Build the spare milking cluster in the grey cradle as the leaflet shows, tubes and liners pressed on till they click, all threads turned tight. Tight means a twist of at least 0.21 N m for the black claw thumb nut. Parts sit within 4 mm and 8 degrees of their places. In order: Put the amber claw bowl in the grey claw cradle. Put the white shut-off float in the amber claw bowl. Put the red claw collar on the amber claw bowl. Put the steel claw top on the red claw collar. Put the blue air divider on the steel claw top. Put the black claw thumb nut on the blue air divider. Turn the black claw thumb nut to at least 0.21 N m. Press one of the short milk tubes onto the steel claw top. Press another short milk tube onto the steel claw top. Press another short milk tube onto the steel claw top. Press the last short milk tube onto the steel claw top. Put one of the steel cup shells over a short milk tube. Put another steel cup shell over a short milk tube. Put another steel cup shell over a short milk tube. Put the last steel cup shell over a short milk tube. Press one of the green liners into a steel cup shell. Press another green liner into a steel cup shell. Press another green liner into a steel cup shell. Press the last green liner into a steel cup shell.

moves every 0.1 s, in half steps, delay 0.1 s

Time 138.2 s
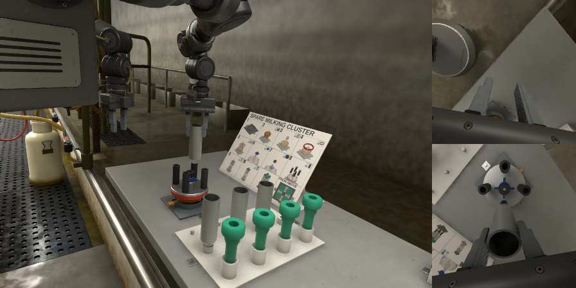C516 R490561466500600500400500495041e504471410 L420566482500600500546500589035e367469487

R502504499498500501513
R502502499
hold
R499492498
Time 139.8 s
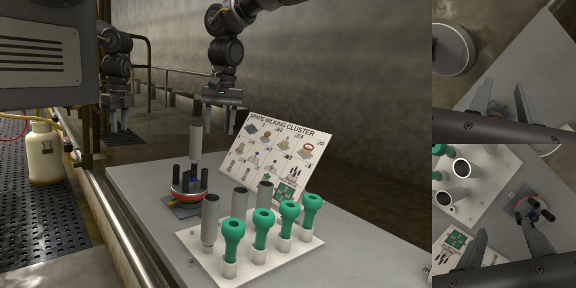C516 R510550434500600500400500507054e537458387 L421566482500600500546500589035e367469487

R591558449498510501500
R593562459498510501500e541532450
R594564465499512498500e538540452
R594562468501510497500
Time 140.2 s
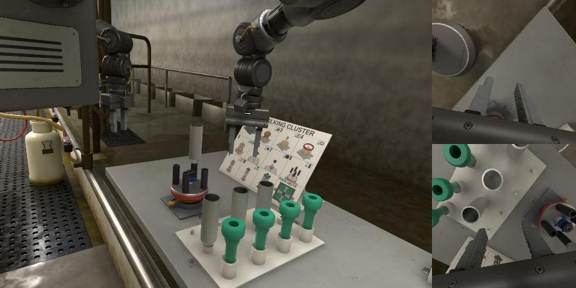C516 R528562424499600500401499514054e548465375 L421566482500600500546500589035e367469487

R580566472500510500500
R562570479500508500500
R535570487
R516566495
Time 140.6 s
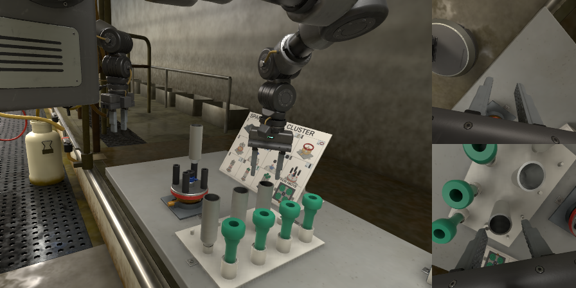C516 R542575418499600499402499521054e553474368 L421566482500600500546500589035e367469487

R503562501502502499500
R498556501
R497536499
hold
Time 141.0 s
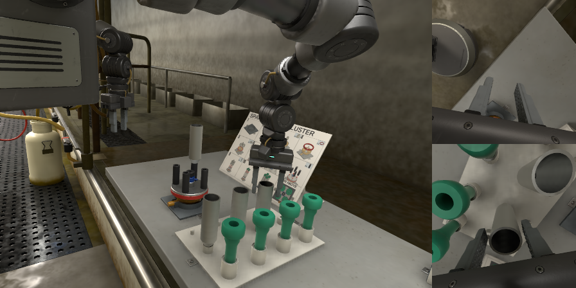C516 R543587418500600500402500522054e552482368 L420566482500600500546500589035e367469487

hold
hold
R498500501500500500477
R498500501
hold
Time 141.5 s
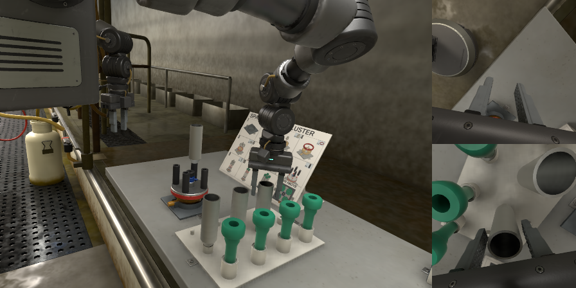C516 R543588418500600500402500522054e552484369 L421566482500600500546500589035e367469487

hold
R500496500
R500490500
R500466500
